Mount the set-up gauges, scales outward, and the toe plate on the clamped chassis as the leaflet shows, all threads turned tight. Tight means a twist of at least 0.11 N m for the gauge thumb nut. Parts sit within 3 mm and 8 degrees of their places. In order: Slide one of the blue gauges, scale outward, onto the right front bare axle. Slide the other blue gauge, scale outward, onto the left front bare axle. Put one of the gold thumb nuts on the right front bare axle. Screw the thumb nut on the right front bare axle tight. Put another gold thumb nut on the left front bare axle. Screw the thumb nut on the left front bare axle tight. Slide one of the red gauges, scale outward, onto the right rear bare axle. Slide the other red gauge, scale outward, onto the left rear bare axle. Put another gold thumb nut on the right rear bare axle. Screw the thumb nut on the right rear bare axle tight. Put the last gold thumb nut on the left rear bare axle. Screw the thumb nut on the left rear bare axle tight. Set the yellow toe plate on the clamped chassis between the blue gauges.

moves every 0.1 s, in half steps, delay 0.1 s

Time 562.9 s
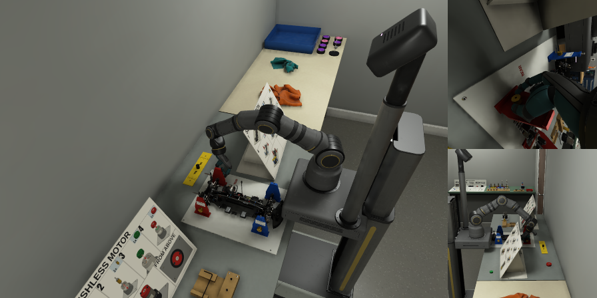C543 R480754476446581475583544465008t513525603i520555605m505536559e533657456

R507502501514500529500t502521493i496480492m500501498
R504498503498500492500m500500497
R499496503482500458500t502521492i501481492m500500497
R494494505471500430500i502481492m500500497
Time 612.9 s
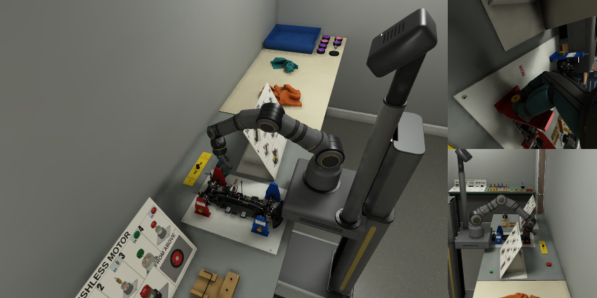C543 R480754476458586471588530463005t512527604i514552605m505537556e531660458

R489502505477500442500m500500498
R495502503486500465500
Rt503521492m500501498
hold
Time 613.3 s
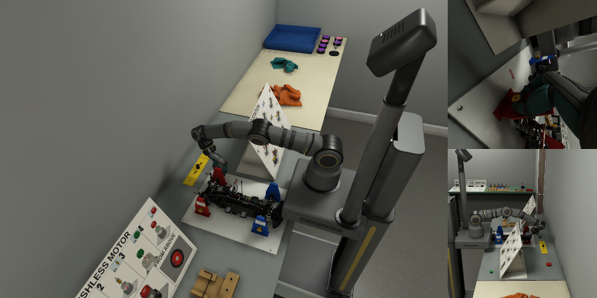C543 R479754476488591459592495462005t512528604i513553605m506537553e524685468

hold
hold
R504502500504502509500t501511497i502490497
R506502499508502521500t500501500i500500501
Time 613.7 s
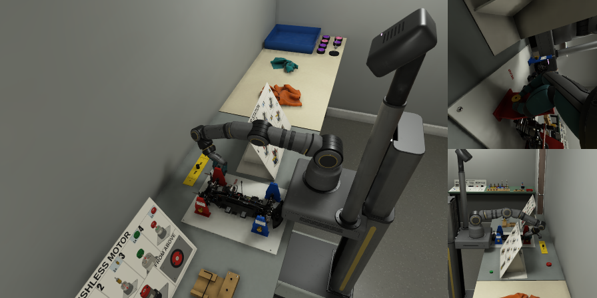C543 R479754476488590459592495462005t512528604i513553605m506538552e524685468

R510500498517500541500t500499500i500501500
R512502497524500555500t500499500i500501500
R514500496530500568500t500499499i500502499
R512502497529500570500t501504499i500497499m500499510
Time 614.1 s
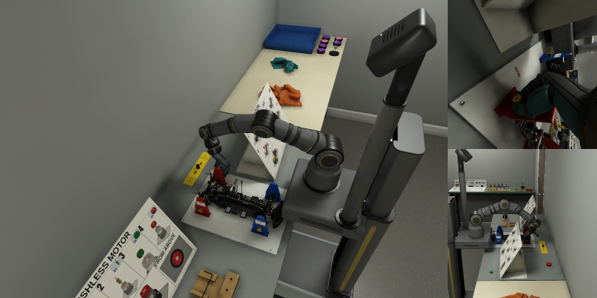C543 R479754476464588469590523462009t512525604i513555605m506538552e527669462

R510502498526500561500t502513497i502488497m500499508
R508502498520500542500t503520494i503481494m500500503
R505500502505500506500t502516495i502486496m500500497
R500498504488500470500
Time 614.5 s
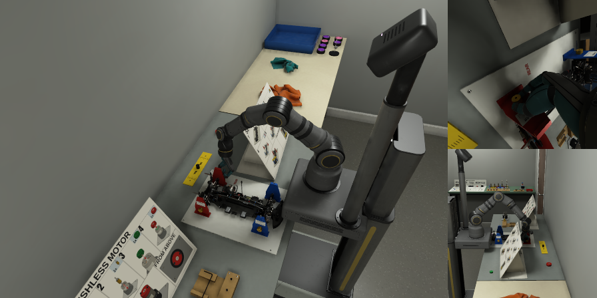C543 R480754476436574480576557468005t513527604i513552605m506537559e537652456

R494496507474500439500m500500497
R492496506468500422500t502517494i503486495
R492498506469500424500t502519493i503483494m500500498
R492500506474500435500t503520493i503482493m500500498
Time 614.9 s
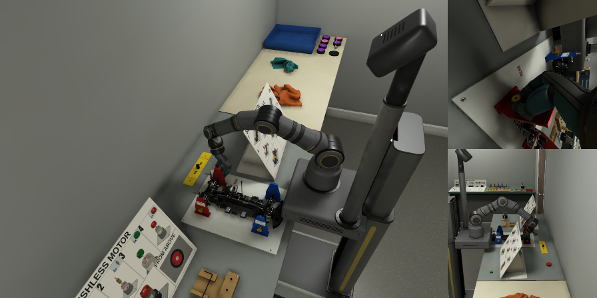C543 R479754476470589466591516462005t512527604i514553605m506537555e527670462

R497500504t501510497i500491497m500500499
R503500501497500493500t500499500i499500500m500500501
R506500499508500523500t500498500i499501500
R510500498520500546500t500498500i500501500
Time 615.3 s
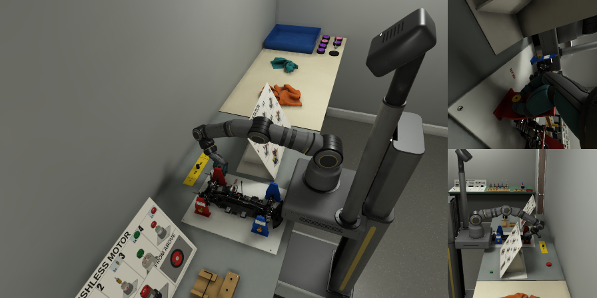C543 R479754476482590461592502461007t512526604i513554605m506537554e524680466

R512500497527500562500t500498500i500502500
R512500497530500572500t501499500i500501500m500500503
R512502497528500564500t501509498i501491498m499500506
R511504499522500551500t502518495i502483495m500500503
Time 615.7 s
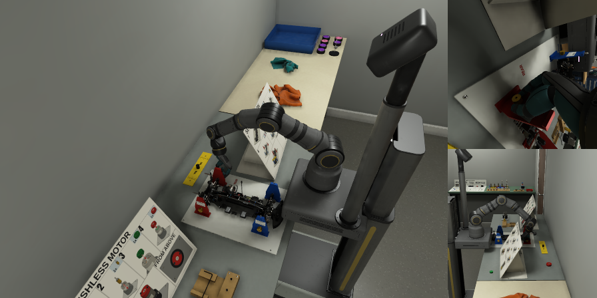C543 R479754476448582475584542464009t513524604i513556605m506536557e531660459

R507502501510500522500t502522491i503478491m500501499
R502498504495500485500t501515495i502486495m500500497
R496496506481500449500
R493496508470500428500t502517494i503485494m500500497
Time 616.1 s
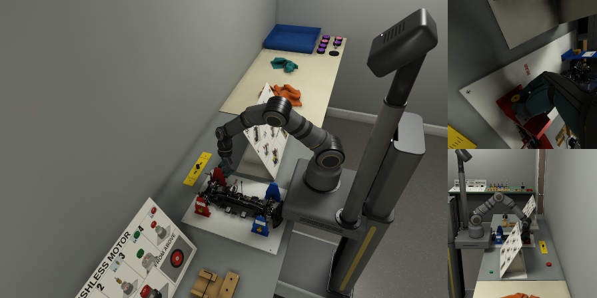C543 R480754476445580476582545465005t512527604i513552605m505537557e534656458

R490498507468500422500i503484494
R492500506472500431500t503520492i503482493m500500498
R494500505481500449500t502513496i502488496m500500499
R499500503492500479500t501503499i501497499m500500501
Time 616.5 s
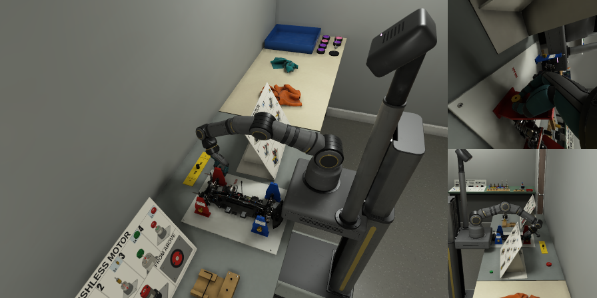C543 R479754476479590463592505461005t512527604i513552605m506537554e526674464

R504502500503500512500t500499500i500501500
R508500498514500540500t500498500i500501500
R512500497523500558500t500498500i500501500e537374447
R512500497528500569500t501498500i500502500
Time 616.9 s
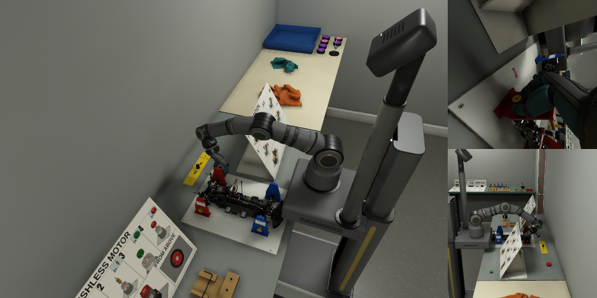C543 R479754476472589465591514462009t512525604i513555605m506537555e526674464

R512502497531500570500t501505499i500496499m500500507
R510504498526500559500t502514496i502487496m500500505
R508502498517500536500t502521493i503480493m500500501
R504500503502500499500t502521492i503480492m500500497
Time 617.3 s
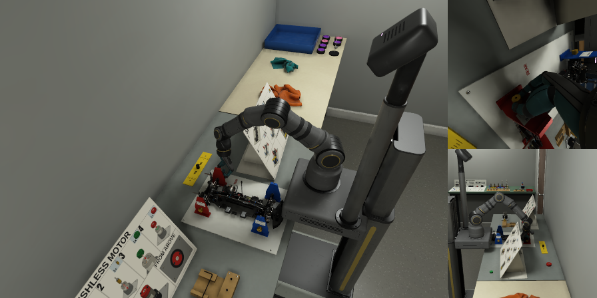C543 R480754475437575480576556468005t513527604i513552604m506537560e537652456

R498496505486500465500
R494496507474500435500t502521492m500500497
R490496507468500422500
R490498507469500426500m500500497
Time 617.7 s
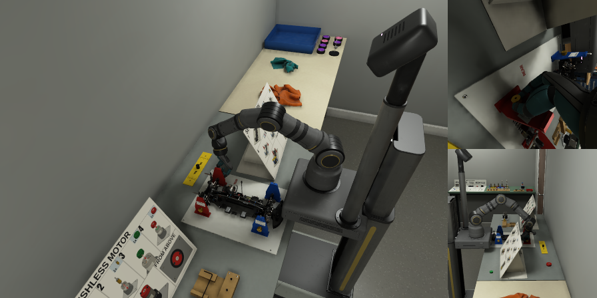C543 R480754476462587470589526463005t512527604i513552604m506537556e529664460

R491500504475500439500t503518494i503484494
R497500504487500468500t501507498i501493498m499500500
R503502501499500498500t500499500i500499500m500500502
R508500498510500531500t500498500i500500499
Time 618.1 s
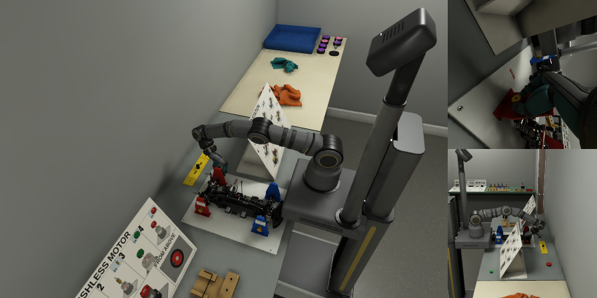C543 R479754476485591461592499461006t511527604i513553605m505537555e524681466

R510500498519500551500t501498500i500501499
R512500497526500565500t501498500i500502500
R512502497530500572500t501500501m499500506
R512502497528500564500t501510498i501492499m499500505
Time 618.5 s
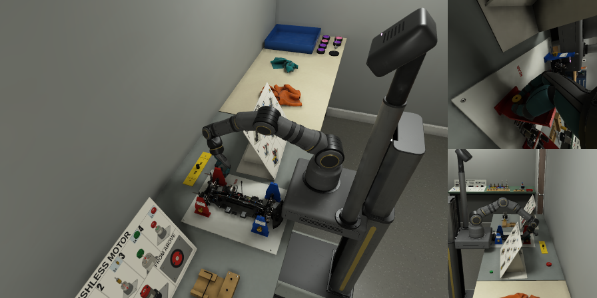C543 R479754476457585471587532463010t512524604i513555605m506536556e529665460

R508504498523500549500t502518494i502484495m500500501
R504502500508502512500t502520492i503482493m500500497
R502498504492502477500t502517494i503485495
R496496506476500445500t502518494i503485495m500500497
